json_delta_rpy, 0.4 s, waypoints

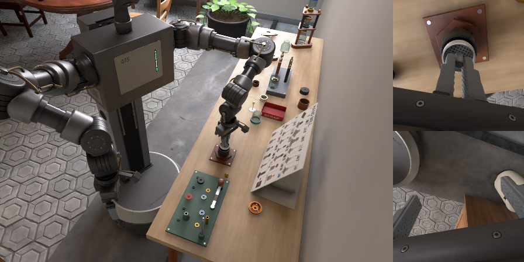R 459 -357 960, 0 0 -100, 83 -56 0, 110. L 446 212 817, 0 0 -100, 1 -100 0, 11. Base. Camera 973 -516 1764, -50 51 -70, 69 72 3

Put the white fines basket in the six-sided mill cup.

{"right": {"position": {"x": -0.1, "y": 0.0, "z": 0.0}}, "left": {"position": {"x": 0.6, "y": 0.5, "z": -21.2}, "rotation": {"roll": -0.5, "pitch": 0.0, "yaw": 0.0}, "grip": 0.08}}
